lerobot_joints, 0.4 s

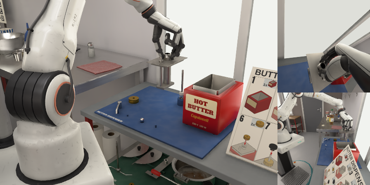R joints -50 33 77 -59 70 63, 596 462 230, 0 -1 -100, 96 -27 0, 23, tips 22 44 176, 35 89 178, 9 86 178, -14 60 80, -31 59 73. Torso joints 508. Base. Camera 69 -598 552, 32 86 -39, 93 -35 -3
{"j1.pos": -50.0, "j2.pos": 32.6, "j3.pos": 77.3, "j4.pos": -58.9, "j5.pos": 70.3, "j6.pos": 63.3, "grip.pos": 17, "thumb_x.pos": 21.7, "thumb_y.pos": 43.6, "thumb_z.pos": 176.2, "index_x.pos": 34.8, "index_y.pos": 89.1, "index_z.pos": 177.8, "middle_x.pos": 8.9, "middle_y.pos": 86.4, "middle_z.pos": 177.8, "ring_x.pos": -14.4, "ring_y.pos": 60.1, "ring_z.pos": 80.0, "little_x.pos": -30.9, "little_y.pos": 59.2, "little_z.pos": 72.5, "t1.pos": 507.6, "forward.pos": 0.0, "left.pos": 0.0, "turn_left.pos": 0.0}

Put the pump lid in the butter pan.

{"j1.pos": -48.7, "j2.pos": 28.6, "j3.pos": 70.3, "j4.pos": -58.7, "j5.pos": 80.3, "j6.pos": 51.0, "grip.pos": 6, "thumb_x.pos": 24.7, "thumb_y.pos": 75.7, "thumb_z.pos": 165.0, "index_x.pos": 31.7, "index_y.pos": 72.8, "index_z.pos": 172.8, "middle_x.pos": 8.1, "middle_y.pos": 70.7, "middle_z.pos": 170.8, "ring_x.pos": -14.5, "ring_y.pos": 61.5, "ring_z.pos": 79.3, "little_x.pos": -30.3, "little_y.pos": 59.1, "little_z.pos": 72.4, "t1.pos": 507.8, "forward.pos": 0.1, "left.pos": -0.1, "turn_left.pos": 0.0}
